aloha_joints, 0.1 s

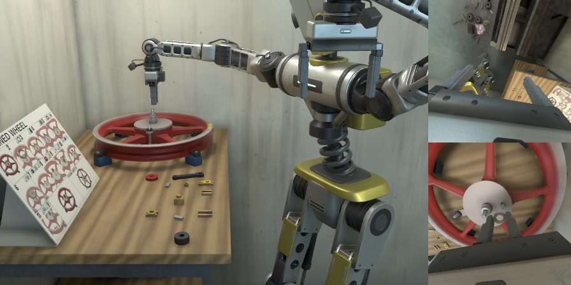R joints 52 94 -48 55 -90 95 -7, 272 -709 187, 0 1 -100, -50 -86 -1, 27. L joints 161 60 -126 95 -56 115 -85, 340 350 433, 0 0 -100, 89 -46 0, 110. Torso joints 466. Base. Camera 930 961 616, -46 -83 -32, -87 49 -1
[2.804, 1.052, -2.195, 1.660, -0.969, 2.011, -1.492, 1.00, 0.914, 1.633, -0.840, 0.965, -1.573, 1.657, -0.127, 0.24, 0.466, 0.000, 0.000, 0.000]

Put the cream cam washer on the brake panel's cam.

[2.804, 1.053, -2.195, 1.660, -0.970, 2.012, -1.493, 1.00, 0.883, 1.607, -0.868, 0.913, -1.564, 1.596, -0.161, 0.15, 0.466, 0.000, 0.000, 0.000]
